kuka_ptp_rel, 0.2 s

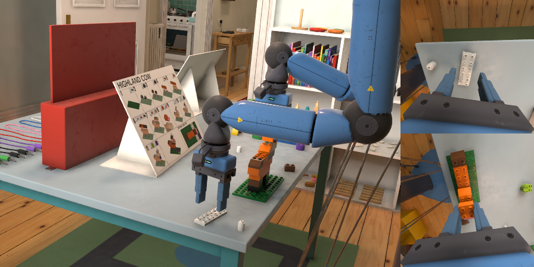R joints -36 -8 119 0 -111 124, 322 -40 150, 0 0 -100, 100 4 0, 31. L joints 9 -12 104 0 -92 -109, 355 258 44, 0 0 -100, 98 -17 0, 52. Torso joints 733. Base. Camera -66 1207 520, 42 -86 -29, -89 -46 7

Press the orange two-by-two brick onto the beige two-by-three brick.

R: PTP_REL {A1 0.03, A2 0.16, A3 -0.20, A4 0.01, A5 -0.02, A6 -0.02}
R: GRIP(0.0)
L: PTP_REL {A1 0.07, A2 0.15, A3 -0.21, A4 0.02, A5 0.01, A6 -0.07}
